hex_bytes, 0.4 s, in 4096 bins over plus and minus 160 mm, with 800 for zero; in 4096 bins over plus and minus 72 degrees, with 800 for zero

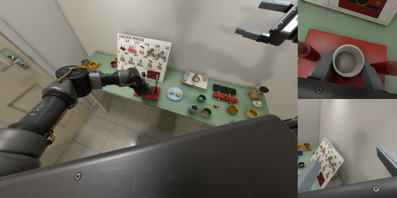R 363 148 427, -64 7 77, 68 -41 61, 110. L -11 598 459, 15 80 58, 97 0 -25, 51. Base. Camera 649, 0 85 52, 100 0 0

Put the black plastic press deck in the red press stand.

8008008008008008000007FA8047F480080080068D800800800
